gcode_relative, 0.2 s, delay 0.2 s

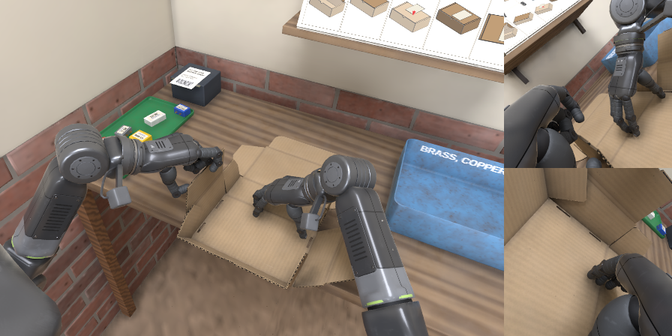R 605 -69 15, 7 1 -100, 17 98 2, 96, tips 14 -10 124, 21 102 125, 4 101 124, -13 102 121, -28 101 104. L 546 78 133, 36 -30 -88, -67 57 -47, 29, tips 16 -16 107, 16 -77 107, 6 -44 74, -10 -40 66, -22 -39 60. Base. Camera 124 -168 614, 69 24 -68, 37 -93 4

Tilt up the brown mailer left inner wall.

T1 G91 G1 X0.0 Y0.0 Z0.0 A0.0 B0.0 C0.0 S93.5
T2 G91 G1 X0.0 Y10.6 Z-0.6 A0.0 B0.0 C0.0 S29.0
